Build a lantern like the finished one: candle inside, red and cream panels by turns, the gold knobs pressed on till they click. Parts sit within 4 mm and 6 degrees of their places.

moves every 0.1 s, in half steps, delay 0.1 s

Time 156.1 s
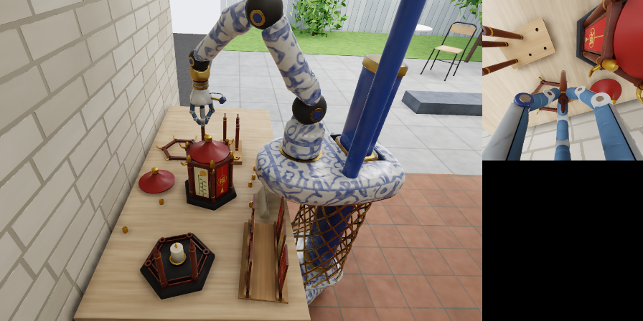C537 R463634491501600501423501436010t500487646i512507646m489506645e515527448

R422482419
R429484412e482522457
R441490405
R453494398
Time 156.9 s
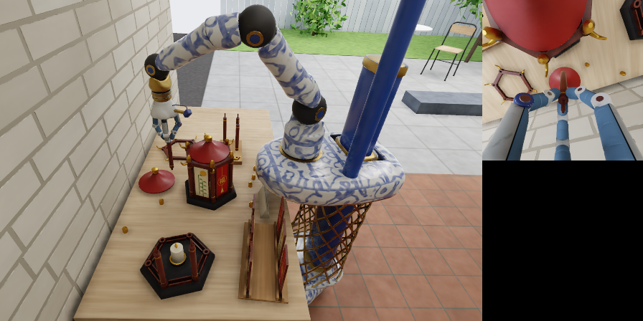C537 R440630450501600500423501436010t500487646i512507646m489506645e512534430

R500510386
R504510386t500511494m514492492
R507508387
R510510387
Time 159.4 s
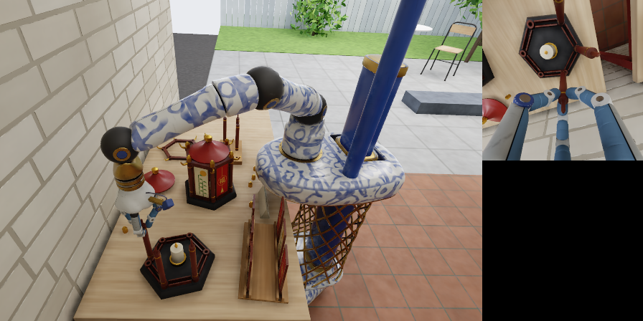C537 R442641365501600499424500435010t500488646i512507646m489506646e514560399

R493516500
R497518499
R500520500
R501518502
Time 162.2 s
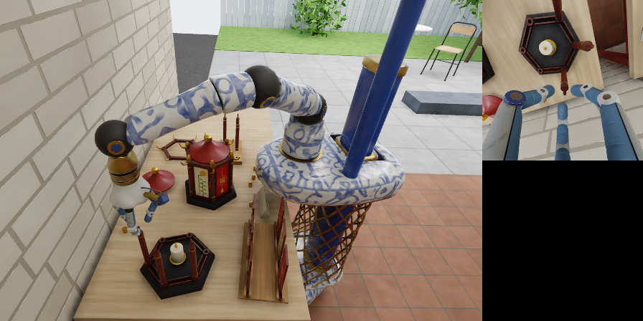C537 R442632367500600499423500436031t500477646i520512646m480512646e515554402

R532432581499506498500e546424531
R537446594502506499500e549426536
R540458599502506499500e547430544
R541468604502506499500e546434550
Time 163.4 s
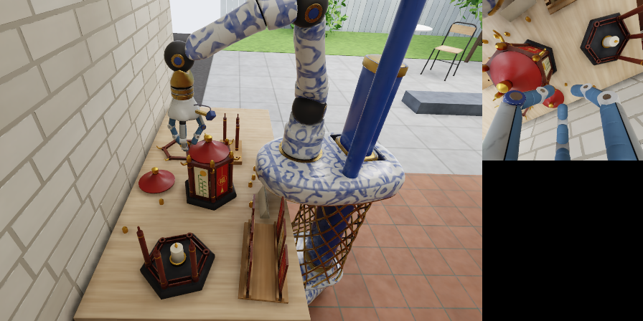C537 R467613428500600498415499447031t500477646i520512646m480512646e542518437

R543508607503508498500
R543510607503506498500
R543512607502506499500
R542514606502508499500
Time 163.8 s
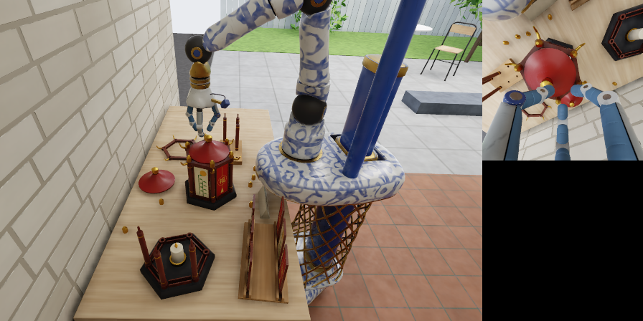C537 R476615451500600499412499452031t500477646i520512646m480512646e549514451

R541518608502508499500
R540522607502506499500
R542524606502506499500
R541526604503508501500
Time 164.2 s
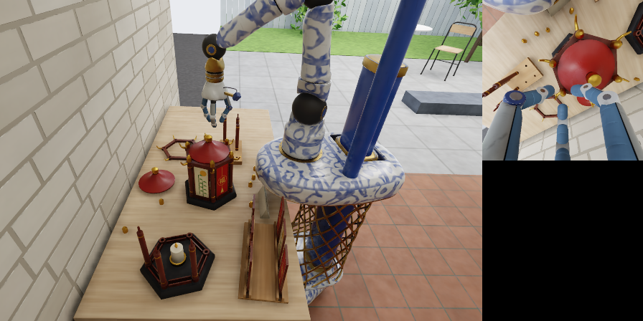C537 R483618471500600499410499456031t500477646i520512646m480512646e552513458

R541528604503508501500e473504481
R541532604503506498500e445508463
R538536603504506500500e426514469
R538542603503506501500e415522490
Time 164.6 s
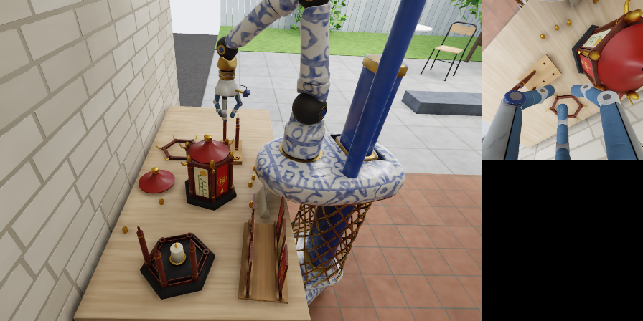C537 R493625495500600499408500460031t500477646i520512646m480512646e543515454

R538546599502506499500
R533546587503506498500
R528542571
R520532549503502501500
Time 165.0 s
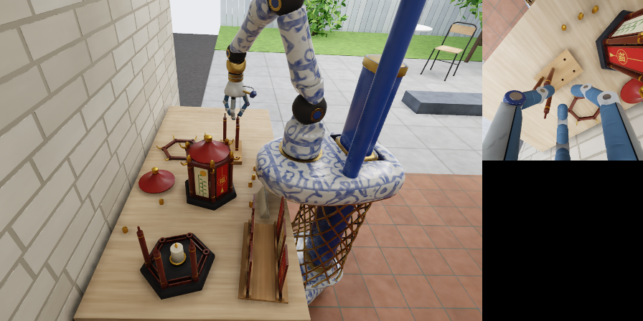C537 R501635515500600499407500464031t500477646i520512646m480512646e526521459

R512520528
R504510511
hold
hold
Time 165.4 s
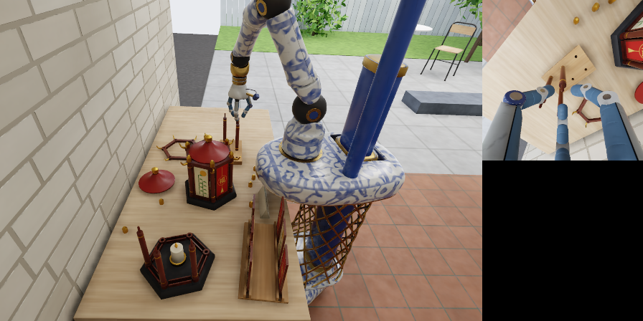C537 R503639520500600500406500465031t500477646i520512646m480512646e523522462

hold
hold
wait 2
R502512499
R502528499
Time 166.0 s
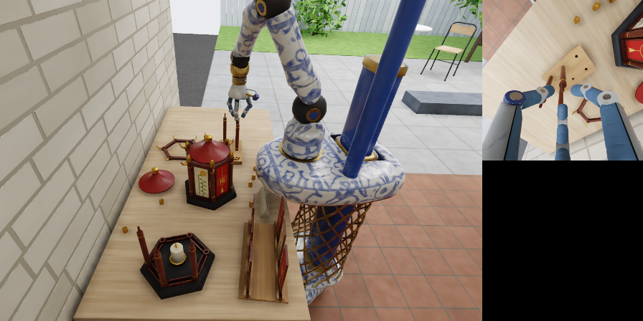C537 R503640520500600500406500465031t500477646i520512646m480512646e523522463

R502540499
R502544499
R500538500
R500528500e476516510
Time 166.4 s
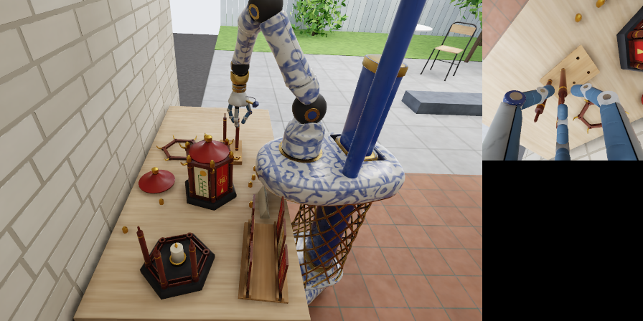C537 R503648520500600500406500465031t500477646i520512646m480512646e519525465

R500516500e483510503
Re496504500
hold
hold
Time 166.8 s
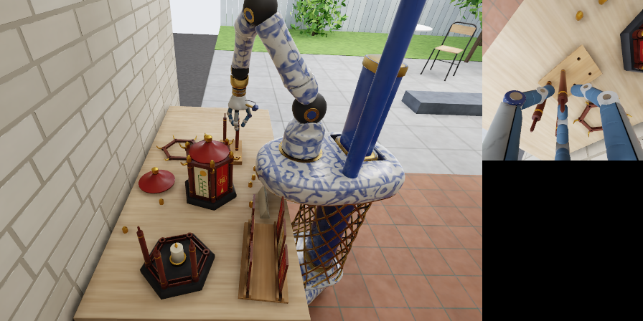C537 R503651520500600500406500465031t500477646i520512646m480512646e515527467

Rt500502500i498499500m502499500
Rt500504500i496498500m504498500
hold
Rt500504500i496498500m504498500
Rt500504500i496498500m504498500
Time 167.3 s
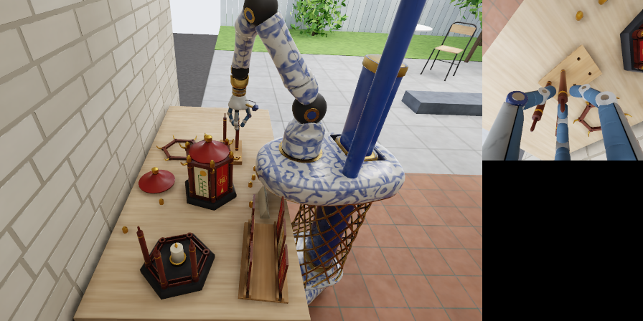C537 R503651520499600500406500465024t500480646i518510646m483510646e515527467

Ri496498500m504498500
Rt500504500i496497500m504498500
Rt500504500i496497500m504498500
Ri496497500m504497500
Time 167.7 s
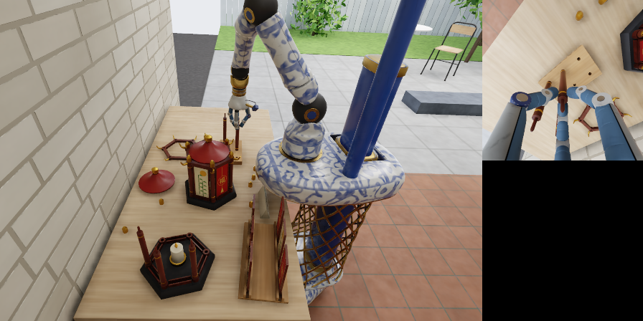C537 R503651520499600500406500465014t500485646i513508647m487508647e516527467

Rt500501499i496498498m503498498
Rt500506496i490495494m509494494
Rt500511494i485492490m515492490
R500498500t500512494i485491490m515492490
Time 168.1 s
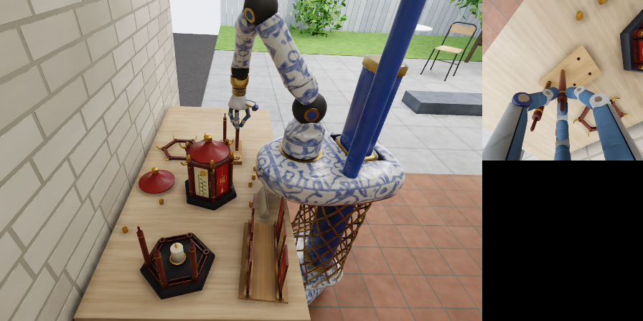C537 R503651520499600500406500465012t500485646i512507647m488507646e516527467

R500488500m515492491
R500478500
R500470500
R500470500
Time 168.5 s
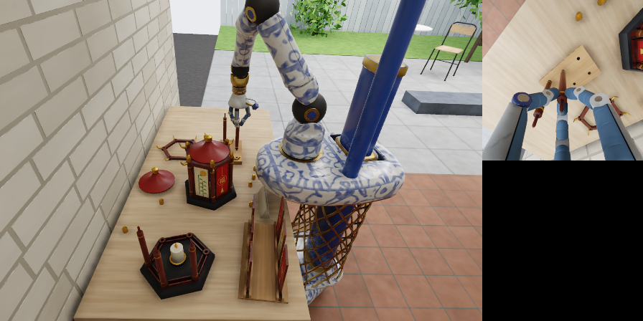C537 R503648520499600500406500465010t500486646i511506646m489506645e518525465

R500480500
hold
hold
hold
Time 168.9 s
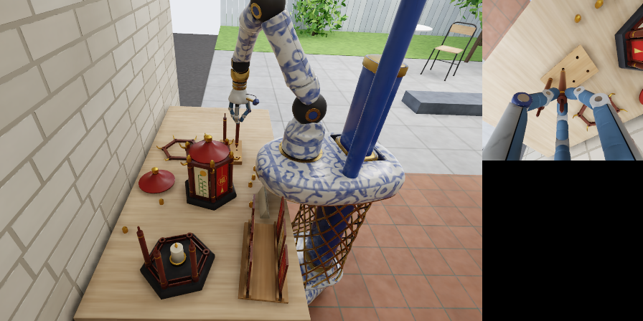C537 R503644520499600500406500465010t500486646i511506646m489506645e520524464

R498490489
R498480473
R500466449
R504456428
